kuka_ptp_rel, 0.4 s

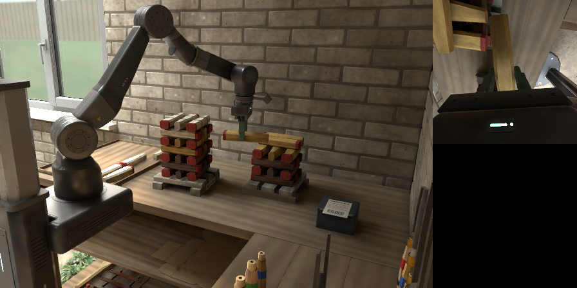R joints 29 46 65 0 69 47, 546 -343 252, 0 1 -100, -97 -25 0, 39. Torso joints 517. Base. Camera -689 -893 625, 84 45 -29, 48 -88 1

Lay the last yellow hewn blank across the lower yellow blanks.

PTP_REL {A1 2.12, A2 11.66, A3 -22.60, A4 0.08, A5 10.89, A6 7.14}
GRIP(26.2)
